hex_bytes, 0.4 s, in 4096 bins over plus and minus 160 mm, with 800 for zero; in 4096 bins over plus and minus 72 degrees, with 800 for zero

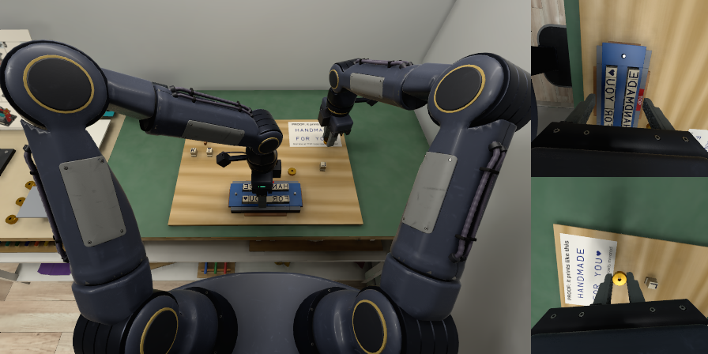R 192 611 526, 0 100 0, 23 0 -97, 24. L -9 609 348, 0 100 0, 0 0 100, 82. Base. Head 0 58. Camera 1497, 0 84 54, 100 0 0

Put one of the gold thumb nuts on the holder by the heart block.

37998F7C8800800800FFFC708077DD80080080040E800800800800800
